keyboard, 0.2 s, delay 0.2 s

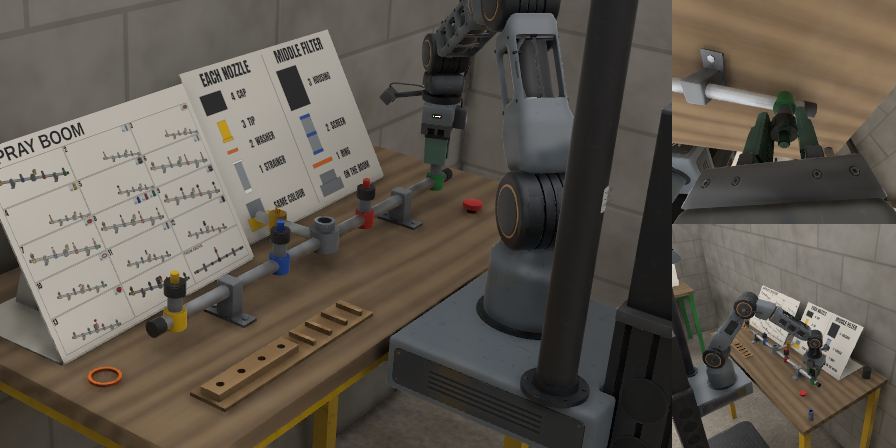R 220 702 1911, 0 100 -1, 22 1 98, 29. Base. Camera 798, 2 41 91, 100 -5 0

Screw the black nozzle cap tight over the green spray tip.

> d1 e26 x29
